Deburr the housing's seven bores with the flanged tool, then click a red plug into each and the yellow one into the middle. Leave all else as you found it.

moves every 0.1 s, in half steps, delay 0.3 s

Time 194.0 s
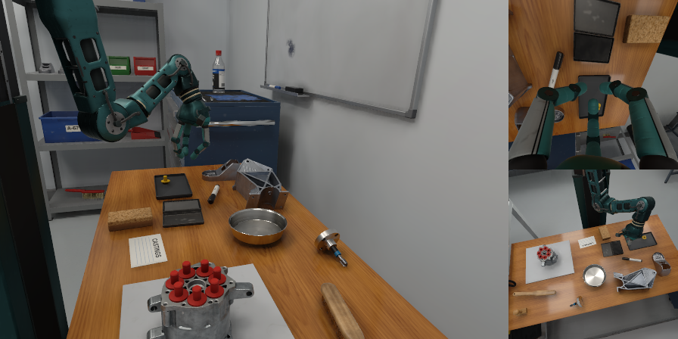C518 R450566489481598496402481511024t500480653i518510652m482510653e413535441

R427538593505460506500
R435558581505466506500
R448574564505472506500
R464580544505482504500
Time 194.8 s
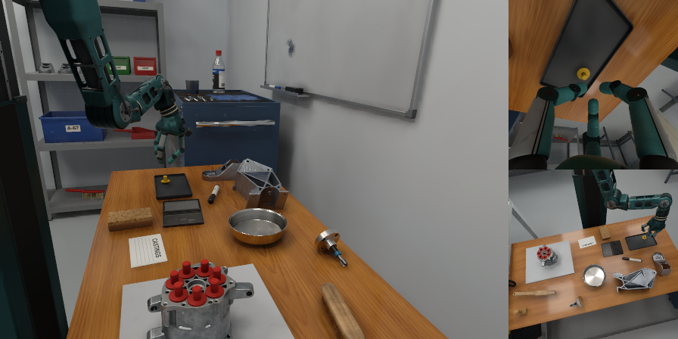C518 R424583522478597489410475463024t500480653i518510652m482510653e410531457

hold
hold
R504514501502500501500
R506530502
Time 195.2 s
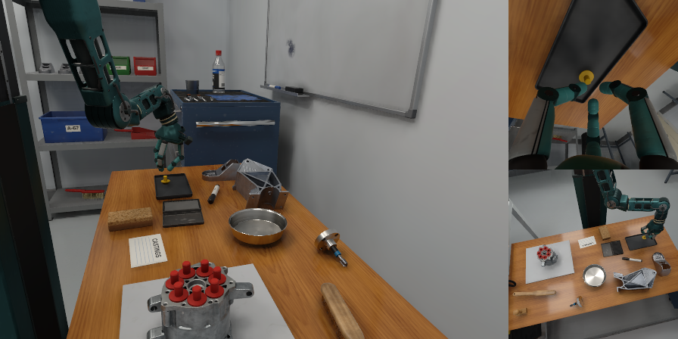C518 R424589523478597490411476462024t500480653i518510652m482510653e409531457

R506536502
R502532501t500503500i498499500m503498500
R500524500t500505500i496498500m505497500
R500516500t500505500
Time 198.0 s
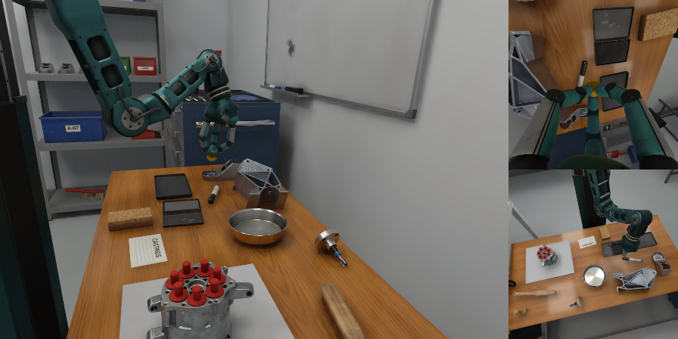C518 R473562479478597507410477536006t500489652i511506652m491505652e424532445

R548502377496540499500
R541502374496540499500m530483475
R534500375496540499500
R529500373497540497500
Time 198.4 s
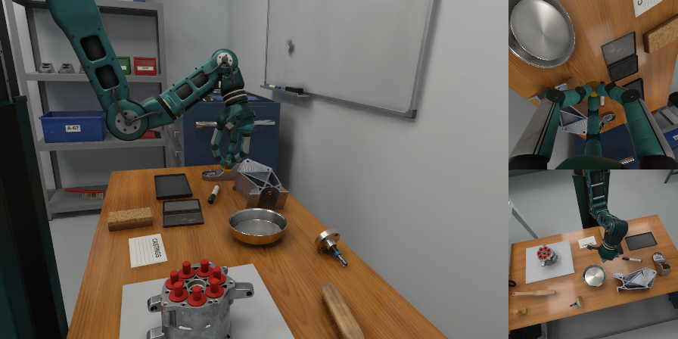C518 R486562455482598513424478561006t500489652i511506652m491505652e427532438

R521500371497542497500
R513502368496542499500
R507502367496540499500
R501500367496540499500
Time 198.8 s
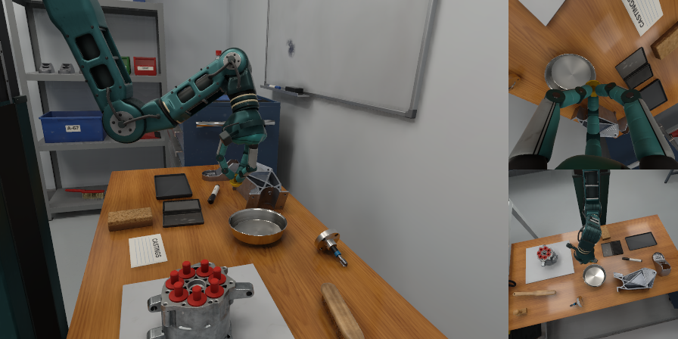C518 R492562429487598516445479581006t500489652i511506652m491505652e431532431

R492500369496542499500
R485500371498542499500
R477500371498542499500
R471502371496542499500
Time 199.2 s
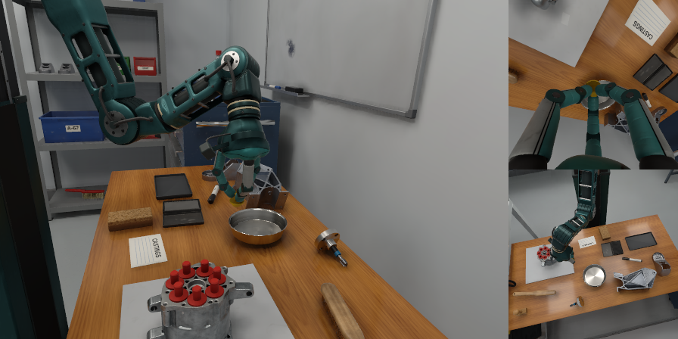C518 R493562401493598518471480594006t500489652i511506651m491505652e434531422

R463504375496542499500
R459506384496540499500
R461512403496534499500
R468518424496526499500
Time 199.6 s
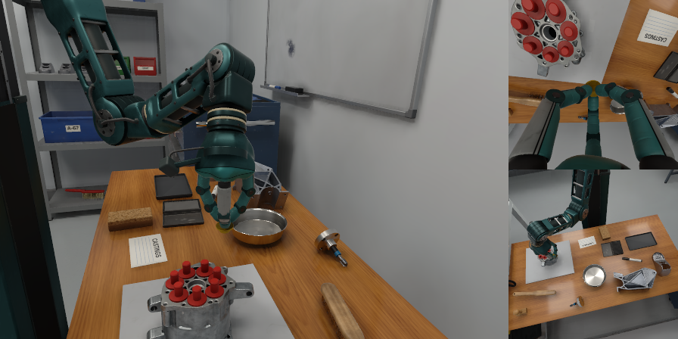C518 R488563374499598519501481598006t500489652i511506651m491505652e436528412

R480518455498516499500
R490514478498508499500
R498508493
hold
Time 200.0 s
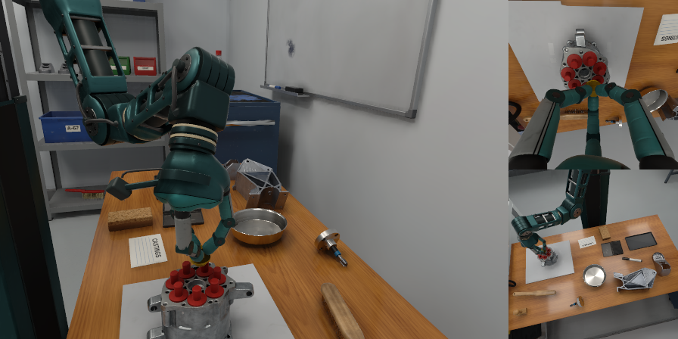C518 R481566355504598518523482596006t500489652i511506651m491505652e435527403

hold
hold
R500504500
R500508500499500502500
R501510502
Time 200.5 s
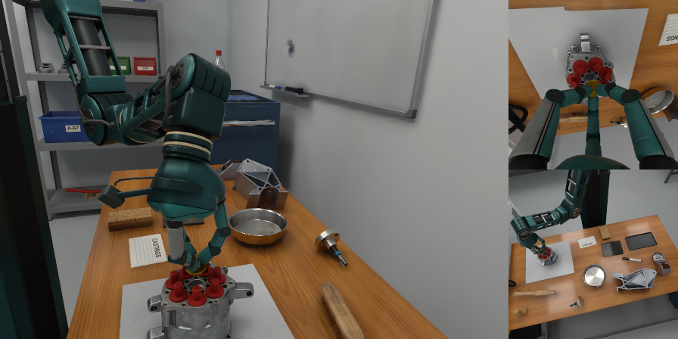C518 R480567354505598517525482595006t500489652i511506651m491505652e434526402

R501510502
R500512500
R500512500
R500512500
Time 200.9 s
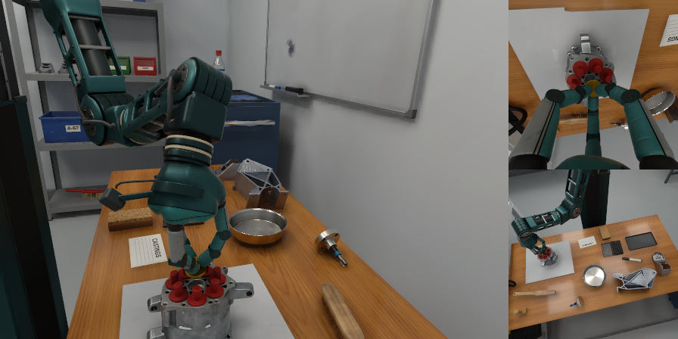C518 R480568354504599517525483595006t500489652i511506651m491505652e435526403

R500512500
R500512500
R500510500
R500510500
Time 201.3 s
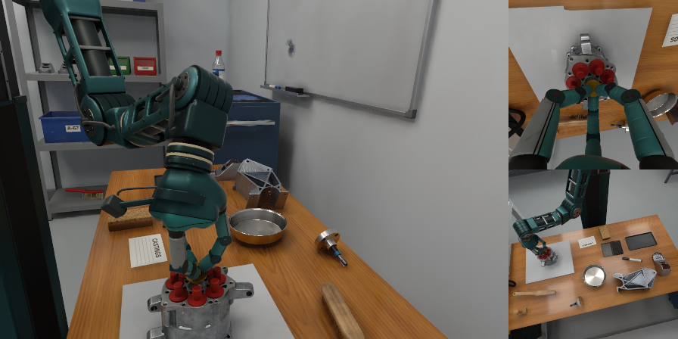C518 R480571354504599517525483595006t500489652i511506651m491505652e434527403

R500508500
R500508500
R499510502
R499512502
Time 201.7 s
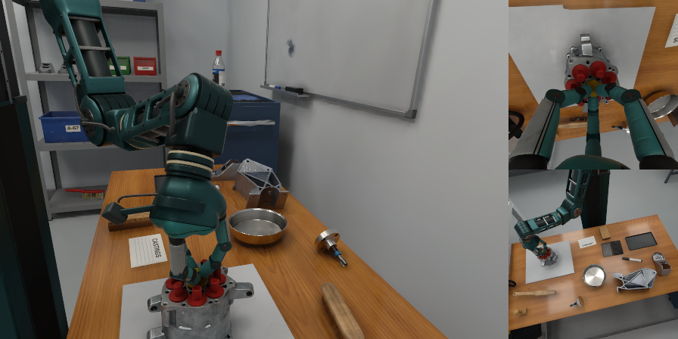C518 R480573354504599517525483595006t500489652i511506651m491505652e434527403

R499512502
hold
hold
R500502500
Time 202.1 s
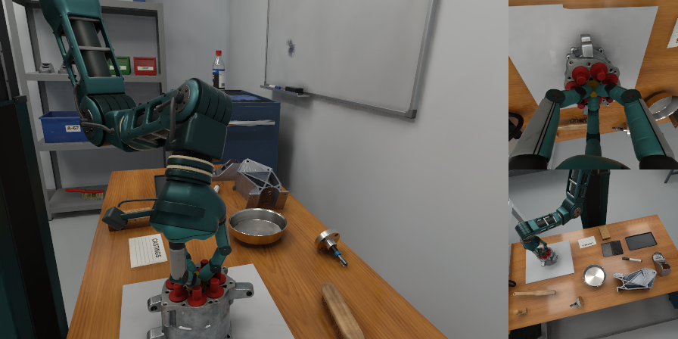C518 R480575354504599517525483595006t500489652i511506651m491505652e434527403

Rt500525483i470481474m530483476
hold
R500502500
hold
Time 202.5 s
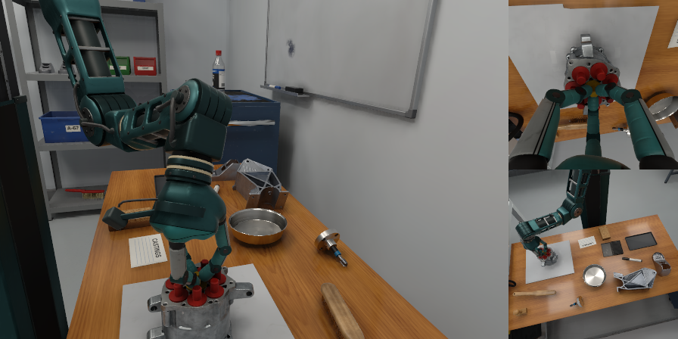C518 R480575354504599516525483595006t500489652i511506651m491505652e434527403

hold
R500500500t500513493i483490489m516491490
R500500500501500498500t500499500i499500500m501500500
R500498500i501500500m499500500
R500498500t500499500
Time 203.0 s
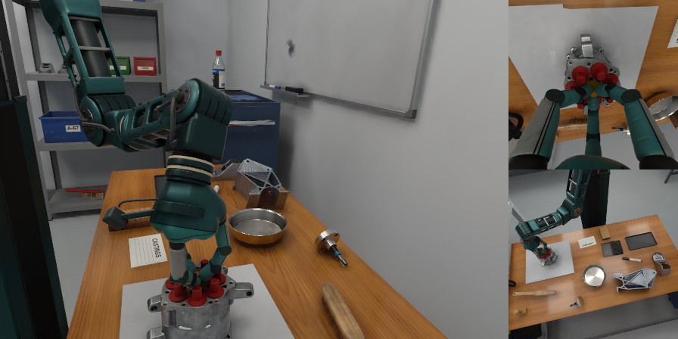C518 R480575354504599517525483595006t500489651i511506651m491505652e434527403

R500494500i500500499m500500499
R500488500
R498472501499500498500t500501499
R494458507495500494500t500499499i501501500m499501500
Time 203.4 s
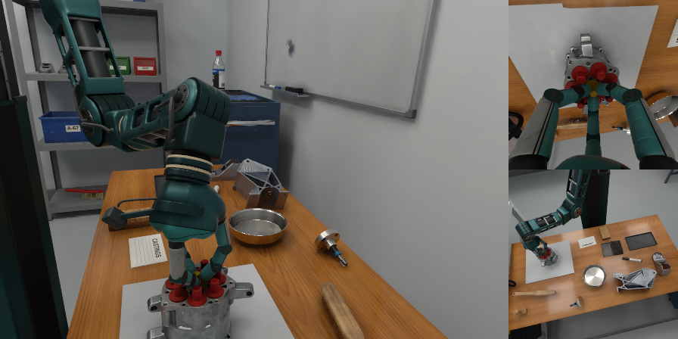C518 R480574354505598517525483595011t500487652i513507652m489506652e433527404

R488446513487502486500t500492500i507504501m492505501
R479440521477500479500t500485501i513507501m487508501
R470438531467500470500t500481501i516509501m483510501
R464442537463500462500t500480500i518510500m482510500
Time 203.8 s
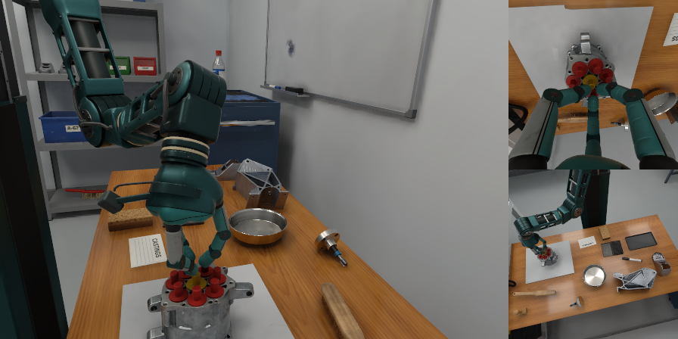C518 R480568355508599514524484596011t500486651i513508652m489507652e433528404

R465450536463500462500t500481500i518510500m482510500
R468458530466500465500t500482500i517510500m483510500
R479470523474500474500t500482500i517510500m483510500
R488480513484500483500t500482500i517510500m483510500
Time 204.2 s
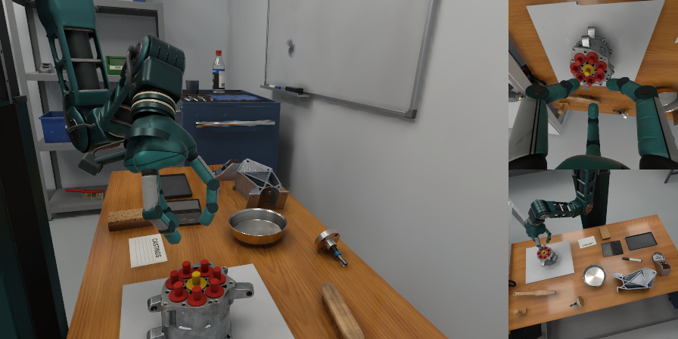C518 R474555360530595491523502597053t500464652i530517653m471517653e420534416

R494492505t500481500i517510500m483510500
R498498501t500482500i517510499m483510499
R500500500t500483500i516509499m484509499
Rt500485500i515509499m484509499
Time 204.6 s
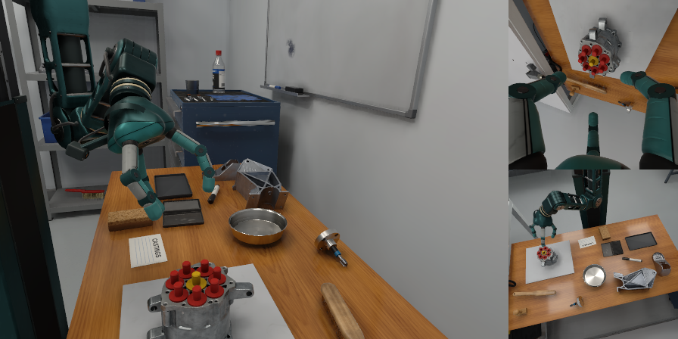C518 R471549364545586476524514596099t500442652i550529653m451529653e405536428

Rt500491501i510506500
Rt500493500
Rt500495499
Rt500497499
